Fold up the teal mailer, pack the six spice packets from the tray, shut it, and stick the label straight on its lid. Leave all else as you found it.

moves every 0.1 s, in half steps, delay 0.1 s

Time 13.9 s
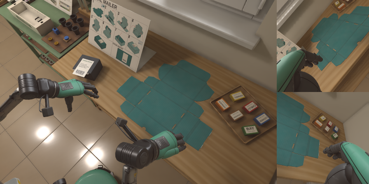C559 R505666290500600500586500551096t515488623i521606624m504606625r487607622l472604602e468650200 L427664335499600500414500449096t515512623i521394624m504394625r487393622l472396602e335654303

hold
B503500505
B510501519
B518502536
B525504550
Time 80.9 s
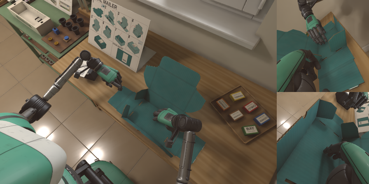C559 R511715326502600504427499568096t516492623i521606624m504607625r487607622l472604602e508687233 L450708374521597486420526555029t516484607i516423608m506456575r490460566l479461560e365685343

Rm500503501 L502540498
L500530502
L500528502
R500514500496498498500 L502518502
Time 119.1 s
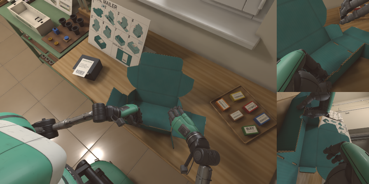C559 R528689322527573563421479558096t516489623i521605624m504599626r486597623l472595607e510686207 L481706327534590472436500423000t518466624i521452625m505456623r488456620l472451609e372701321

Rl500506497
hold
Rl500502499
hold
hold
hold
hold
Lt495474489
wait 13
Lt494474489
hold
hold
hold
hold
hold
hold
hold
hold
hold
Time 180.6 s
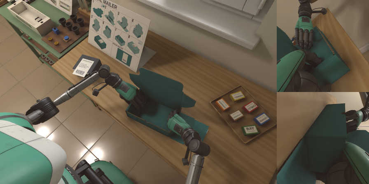C559 R527713334526567570410491542000t515540625i522553625m504554625r487555622l472556610e505691217 L471712354516598490418519554039t515468624i521414625m504414626r487418622l472424609e373687341

Ri498491496r500498499 Lt500497500
hold
Lt500497500
hold
Lt499498500
Lt499497500
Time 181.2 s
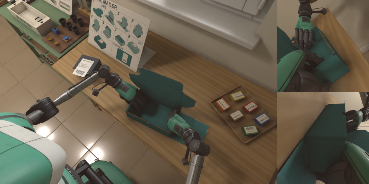C559 R526713334526567570410491542000t515540624i520553625m504554625r487555622l472556610e505691217 L471712354516598490418519554035t516464624i521414625m504414626r487418622l472424609e373687341

hold
Lt500497500
Lt500499500
Lt502487495i500509500m500505499r500502499l500493500
Lt504473486i500517499m500509498r500504499
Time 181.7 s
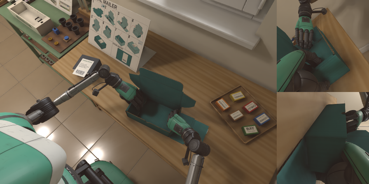C559 R526713334526567570410491542000t515540624i520553625m504554625r487555622l472556610e505691217 L471712354516598490418519554032t515461625i521414625m504414626r487418622l472424609e373687341

Lt506464478i500524497m500512498r500506499
Lt504471482r500505500l500501500
Rt504517494i500489496r501497499 Lt503473484i499522496m500509499r500505500
Lr501505500
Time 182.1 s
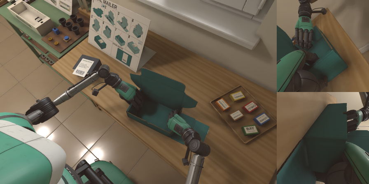C559 R527713334526567570410490542000t515541624i520554625m504554625r487554622l472554609e505691217 L471712354516598490418519554017t516452621i521419625m504420624r487421621l472419609e373687341

Li499522496m500509498r501505499l501502500
hold
hold
hold
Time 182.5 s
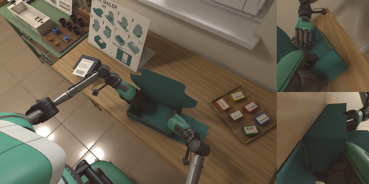C559 R527713334526567570410490542000t515540625i521553625m504553625r488553622l472554609e505691217 L471712354516598490418519555016t516453621i521421625m504421624r488423621l473421609e373687341

hold
L500500502t503471482i500522495l500501500
L498500502
L496500504
Rm500495498 L494500504
L492500505t503472483i499523495m501510498r500505499l500501500
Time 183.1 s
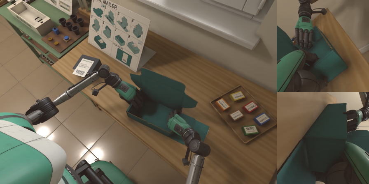C559 R527713334526567570410490542000t515540625i521553625m504553625r488554622l472554609e505691217 L471712354516598490418519555016t516452621i521420625m504421624r488422621l473422609e373687341

L492500505
hold
Lt503474485i500524495r500506499
hold
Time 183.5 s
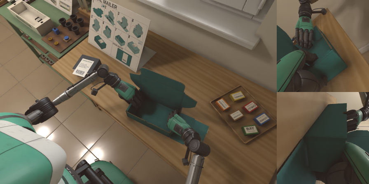C559 R527713334525567570410490542000t515540625i521553625m504553625r488554622l472554609e505691217 L470712354516598490418519555014t515450621i520421625m504421624r487423621l473423609e372687341

hold
Lt503473484m500510497l500501500
hold
Lt503473484i499524494m500510497r501505500
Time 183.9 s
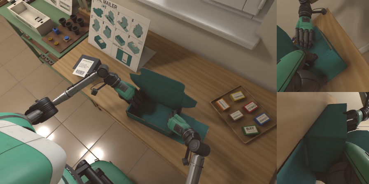C559 R526713334525567570410490542000t515540625i521553625m504553625r488554622l472554609e505691217 L470712354516598490418519554012t515450621i521422625m504423624r487424621l473423609e372687341

hold
Lm501510498r501505499l500501500
Lt503473484r500505499
Lt503475486i500519495m500507499r500504500l500502500
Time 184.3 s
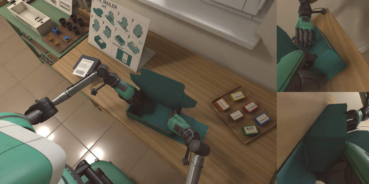C559 R526713334525567570410490542000t515540625i521553625m504553625r488554622l473554609e505691217 L469712355516598490418519554004t515447620i520428624m504427623r488427621l473424609e372687341

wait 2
Li500520494m500507498r500505499l500502500
L502502500
L500504502
L500506502
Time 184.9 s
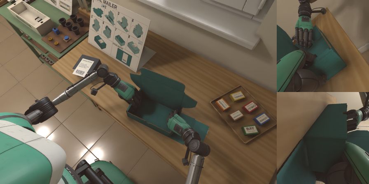C559 R527713334526567570410490542000t515540625i521553625m504553625r488554622l473554609e505691217 L469713355515598490418518555003t515446621i521428624m504428624r488429621l472426609e372687341

L500506502
L500504500500500500500
hold
hold
